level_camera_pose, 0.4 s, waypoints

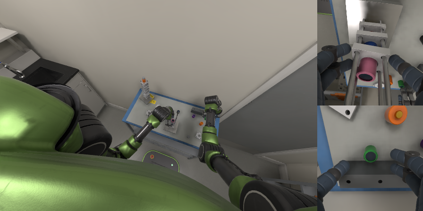R 427 835 360, 0 100 0, -97 0 26, 58, tips 0 -39 145, 12 37 146, -12 36 146. L 99 771 300, 29 95 -11, 33 1 94, 52, tips 0 36 145, 12 -35 147, -12 -30 144. Base. Camera 910, 0 87 49, 100 0 0
R607709340500600500403500526058t500500500i500500500m500500500 L525693325529595489533501594052t500500500i500500500m500500500 B500500500

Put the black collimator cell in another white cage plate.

L524693325529595490533500594058t500501500i500499500m500494503
